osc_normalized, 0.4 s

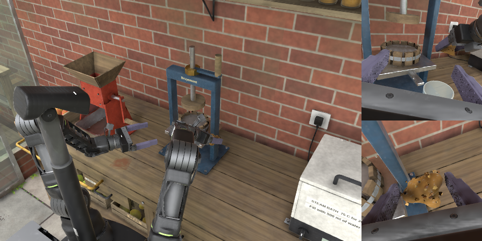R 692 -10 1082, 79 -14 -60, -17 -99 1, 79. L 522 215 1124, 86 -50 -7, -51 -85 -10, 110. Camera -348 -608 2038, 65 48 -58, 57 -82 -4

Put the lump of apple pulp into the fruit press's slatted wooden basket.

[-0.137, 0.557, 0.155, 0.008, 0.015, 0.330, -0.39, 0.000, 0.000, 0.000, 0.000, 0.000, 0.000, -1.00]
